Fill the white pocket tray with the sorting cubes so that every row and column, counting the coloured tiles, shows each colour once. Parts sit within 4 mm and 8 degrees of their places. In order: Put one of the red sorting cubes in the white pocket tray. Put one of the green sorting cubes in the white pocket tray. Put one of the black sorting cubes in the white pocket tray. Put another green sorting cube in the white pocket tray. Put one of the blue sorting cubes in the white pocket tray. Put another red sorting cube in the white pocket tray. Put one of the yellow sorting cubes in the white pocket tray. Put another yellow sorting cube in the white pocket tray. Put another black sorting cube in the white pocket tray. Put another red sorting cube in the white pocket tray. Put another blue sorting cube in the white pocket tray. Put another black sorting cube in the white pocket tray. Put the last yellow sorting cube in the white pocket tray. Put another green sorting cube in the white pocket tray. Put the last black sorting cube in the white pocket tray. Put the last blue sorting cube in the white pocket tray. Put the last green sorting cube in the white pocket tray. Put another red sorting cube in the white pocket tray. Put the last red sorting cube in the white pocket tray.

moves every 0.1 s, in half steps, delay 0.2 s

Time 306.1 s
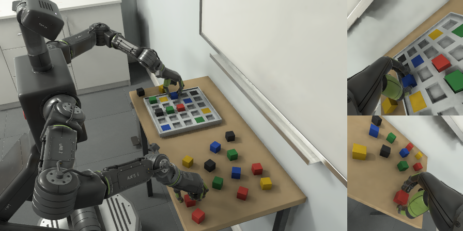C538 R508721426499600500596501528041t515519624i524575626m506575625r490540566l479539560e433644369 L495719575500600499405500468025t516472624i523433625m506432625r490457556l478458550e412661615

R497498501t500511500i500489500m500489500 L497500501t500491498i499505499m500505499
R497500501t500505499i499497499m500497499r500500499l500500499 Lt501500500i500501500m500501500
Rt500503500i499496500m500496500r500501500 Lt500502500i500498500m500498500
Rt500501500i500498500m500498500 Lt500504500i500496500m500496500
Rt501509499i500492499m500494499r500500499l501500499 L499496502i500496500
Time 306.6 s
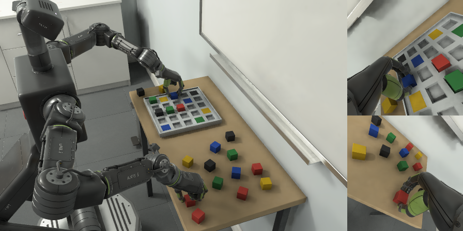C538 R508721426499600500596501528030t515525624i524569625m506569625r490540566l478539559e433644369 L495719575500600499405500468027t516474624i523432625m506432625r490457556l478458550e412661615

Rt502517496i499489498m500491497r500500497l501500497 L498490504500498500500
Rt502521494i498489497m500490496 L496484505500496500500t500502500m500499500r500501502l500501501
R498494504r500500497 L496482505500494500500t500502500m500499500r500502506l501502505
R497478507t502521494i499489497m500490497r500500497l501501498 L494482509500494500500r500502504l501503505
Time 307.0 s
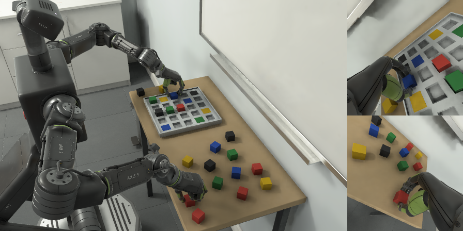C538 R508721426499600500596501528026t515526624i524566625m506567625r490540564l479539557e433644369 L495718575500600499406500467034t515477624i523428625m506428625r490457556l478458550e412660615

R495460517l501501498 L492482510500494500500r500502506l501501506
R489450537r500500497l500501498 L488482513500492500500r500501505
R485448557 L488484513498492499500r500501505e491486505
R482458577m499490496r500501497l500500498e539530505 L489488517500492500500r500500502l500500502
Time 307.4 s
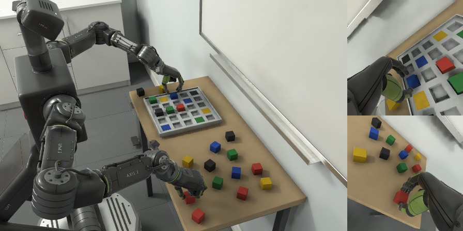C538 R507716428500600500596500528025t515527624i524566625m507566625r490540561l479540555e433644369 L494715577500600500407500462036t515479624i523428625m506427625r490459562l479461557e410659616

R478470590e558544511 L491490518500492500500r500500501
R477484599r500501498l500501498 L489492517500492500500
R476494600 L487490516500492500500
R476496600500498500500r499501498 L488492519500492500500
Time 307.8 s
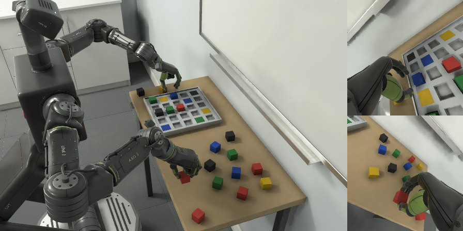C538 R503708445500600500596500528025t515527624i524566625m506566625r490541558l479540553e445651372 L492712580500600499410500456036t515479624i523428625m506427625r490460566l479461559e408657617

R474498600 L487496521500492500500
R474498600 L486498518500492500500
R476498600 L486498518500492500500
R477498599 L486498518500492500500
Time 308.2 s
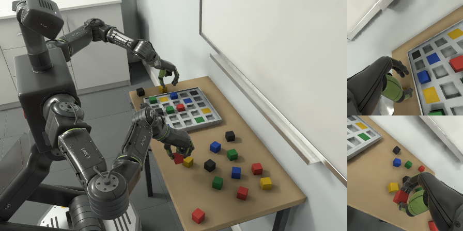C538 R498708467500600500596500529025t515527624i524566625m506566625r490542556l478541551e467663385 L489711584500600499413500451036t515479624i523428625m506427625r490460566l479461559e405657619

R475500598498498499500 L486498518500492500500
R475500598e570528619 L486500518500492500500
R474498600500498500500 L486500518500492500500
R474498600 L487502516500492500500
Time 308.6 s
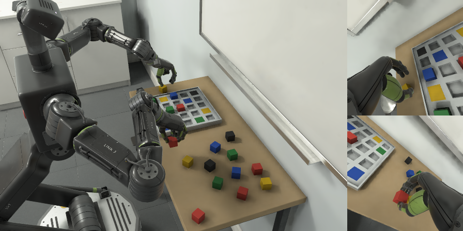C538 R493708488500600499595500530025t515527624i524566625m506566625r490542556l478541551e484672409 L487711588500600499416500446036t515479624i523428625m506427625r490460566l479461559e403657620

R473500597e536502618 L487502516500492500500
R475500598e532470612 L487504516500492500500
R476502596e523464607 L488506514500492500500
R478506586e511478595 L488508513500492500500
